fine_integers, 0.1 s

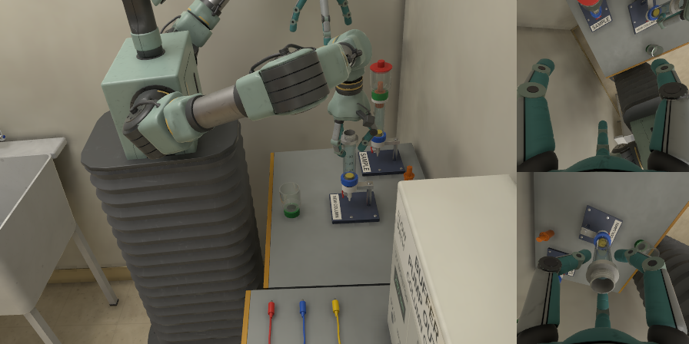R 470 -136 204, 0 0 -100, -98 22 0, 40, tips 0 -28 147, 24 14 147, -24 14 147. L 446 97 409, 0 0 -100, 0 -100 0, 142, tips 0 82 147, 71 -41 147, -71 -41 147. Base. Camera 306 -1057 844, -5 80 -60, 99 -3 -12
46995,-13582,20430,19569,-24519,-26,4012,0,-2814,14693,2421,1406,14692,-2440,1382,14677,44647,9651,40933,-31410,0,35,14210,0,8201,14657,7107,-4108,14653,-7108,-4105,14653,0,0,0

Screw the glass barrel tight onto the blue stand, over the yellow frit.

47032,-13589,20404,26030,-17495,-18,4019,0,-2859,14688,2436,1405,14686,-2529,1365,14674,44660,9644,40934,-31402,0,28,14210,0,8202,14656,7108,-4109,14652,-7109,-4105,14653,16,1,2
